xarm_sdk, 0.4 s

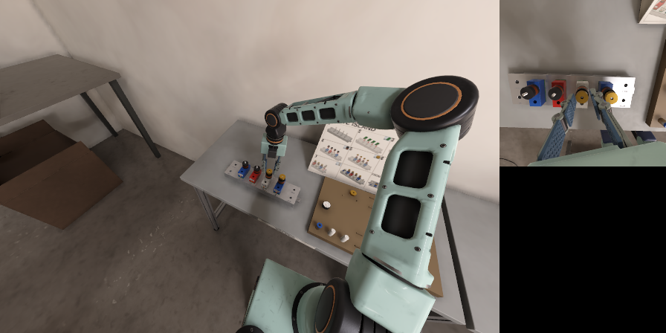R 469 274 99, 0 0 -100, 21 -98 0, 34. Base. Head 24 50. Camera -9 166 694, 59 26 -77, 40 -92 0
arm.set_servo_cartesian([469.2, 273.6, 98.9, -180.0, -0.2, 12.1])
arm.set_gripper_position(212)
base.move(0.0, 0.0, 0.0)
head.move(23.7, 50.1)

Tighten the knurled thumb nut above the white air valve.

arm.set_servo_cartesian([469.1, 273.7, 98.9, -180.0, -0.2, 12.2])
arm.set_gripper_position(83)
base.move(-0.1, -0.2, 0.0)
